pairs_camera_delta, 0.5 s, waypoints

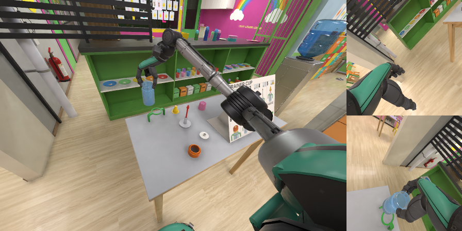R -120 -145 547, -8 76 65, -95 -26 19, 42, tips 16 19 124, 24 77 125, 6 75 125, -10 43 56, -22 42 51. L -620 171 154, -7 76 64, 25 64 -73, 88, tips 15 4 125, 21 -98 126, 4 -101 126, -12 -99 122, -28 -99 105. Base. Head -27 33. Camera 488, 7 -76 -65

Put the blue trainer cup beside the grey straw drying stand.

R: position x=+74 y=+83 z=+13 rotation rx=-0.5 ry=+0.8 rz=+0.7 grip=-15 thumb thumb_x=+0 thumb_y=+20 thumb_z=-4 index index_x=-1 index_y=-12 index_z=-2 middle middle_x=+1 middle_y=-10 middle_z=-3 ring ring_x=+0 ring_y=-1 ring_z=+0 little little_x=+1 little_y=-1 little_z=+0 | L: position x=+66 y=-5 z=+86 rotation rx=-1.3 ry=+16.5 rz=+13.9 grip=-1 thumb thumb_x=+0 thumb_y=+1 thumb_z=+0 index index_x=+0 index_y=+0 index_z=+0 middle middle_x=+0 middle_y=+3 middle_z=+0 ring ring_x=+0 ring_y=+1 ring_z=+0 little little_x=+1 little_y=+2 little_z=+1 | base forward=+0 left=+0 turn_left=+0.0 | head pan=+0.1 tilt=+0.0
